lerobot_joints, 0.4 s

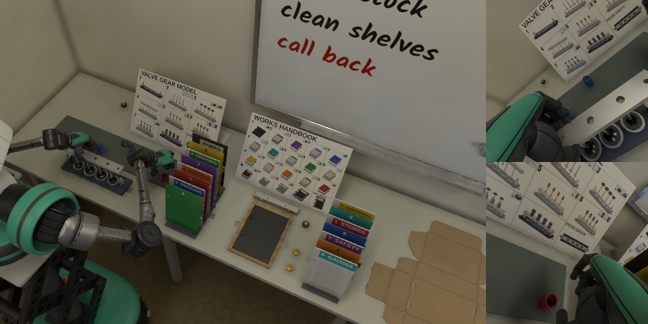R joints 36 41 -47 100 19 -73 59, 540 -202 99, 1 1 -100, 97 -23 1, 31, tips 16 15 108, 16 79 108, 7 43 74, -10 40 66, -21 39 59. L joints 29 34 -50 123 11 -89 57, 431 83 143, 0 0 -100, -100 -2 0, 32, tips 16 -21 125, 22 -68 126, 4 -68 125, -13 -68 121, -28 -64 109. Torso joints 298. Base. Camera -273 -937 1576, 54 25 -80, 46 -89 3
{"right_j1.pos": 35.9, "right_j2.pos": 40.6, "right_j3.pos": -47.0, "right_j4.pos": 100.3, "right_j5.pos": 18.8, "right_j6.pos": -72.8, "right_j7.pos": 59.0, "right_grip.pos": 33, "right_thumb_x.pos": 15.7, "right_thumb_y.pos": 14.8, "right_thumb_z.pos": 107.8, "right_index_x.pos": 15.7, "right_index_y.pos": 79.2, "right_index_z.pos": 107.9, "right_middle_x.pos": 6.6, "right_middle_y.pos": 43.3, "right_middle_z.pos": 74.1, "right_ring_x.pos": -9.6, "right_ring_y.pos": 40.5, "right_ring_z.pos": 65.7, "right_little_x.pos": -21.2, "right_little_y.pos": 39.0, "right_little_z.pos": 59.4, "left_j1.pos": 29.4, "left_j2.pos": 34.1, "left_j3.pos": -49.9, "left_j4.pos": 122.9, "left_j5.pos": 10.9, "left_j6.pos": -89.3, "left_j7.pos": 57.4, "left_grip.pos": 33, "left_thumb_x.pos": 16.0, "left_thumb_y.pos": -21.2, "left_thumb_z.pos": 124.6, "left_index_x.pos": 21.6, "left_index_y.pos": -68.4, "left_index_z.pos": 126.0, "left_middle_x.pos": 3.7, "left_middle_y.pos": -68.2, "left_middle_z.pos": 125.4, "left_ring_x.pos": -12.6, "left_ring_y.pos": -67.7, "left_ring_z.pos": 121.4, "left_little_x.pos": -27.9, "left_little_y.pos": -63.6, "left_little_z.pos": 109.3, "t1.pos": 297.7, "forward.pos": 0.0, "left.pos": 0.0, "turn_left.pos": 0.0}

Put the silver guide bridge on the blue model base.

{"right_j1.pos": 35.9, "right_j2.pos": 40.7, "right_j3.pos": -47.0, "right_j4.pos": 100.3, "right_j5.pos": 18.7, "right_j6.pos": -72.8, "right_j7.pos": 59.1, "right_grip.pos": 33, "right_thumb_x.pos": 15.5, "right_thumb_y.pos": 14.8, "right_thumb_z.pos": 107.9, "right_index_x.pos": 15.2, "right_index_y.pos": 79.2, "right_index_z.pos": 107.9, "right_middle_x.pos": 6.6, "right_middle_y.pos": 43.3, "right_middle_z.pos": 74.2, "right_ring_x.pos": -9.6, "right_ring_y.pos": 40.5, "right_ring_z.pos": 65.8, "right_little_x.pos": -21.0, "right_little_y.pos": 39.0, "right_little_z.pos": 59.4, "left_j1.pos": 27.6, "left_j2.pos": 35.9, "left_j3.pos": -49.5, "left_j4.pos": 123.6, "left_j5.pos": 10.7, "left_j6.pos": -85.2, "left_j7.pos": 57.5, "left_grip.pos": 18, "left_thumb_x.pos": 16.2, "left_thumb_y.pos": -51.5, "left_thumb_z.pos": 115.5, "left_index_x.pos": 20.5, "left_index_y.pos": -51.0, "left_index_z.pos": 120.8, "left_middle_x.pos": 4.1, "left_middle_y.pos": -59.5, "left_middle_z.pos": 122.5, "left_ring_x.pos": -12.5, "left_ring_y.pos": -62.9, "left_ring_z.pos": 120.4, "left_little_x.pos": -27.8, "left_little_y.pos": -63.5, "left_little_z.pos": 109.3, "t1.pos": 297.7, "forward.pos": 0.1, "left.pos": 0.1, "turn_left.pos": 0.0}
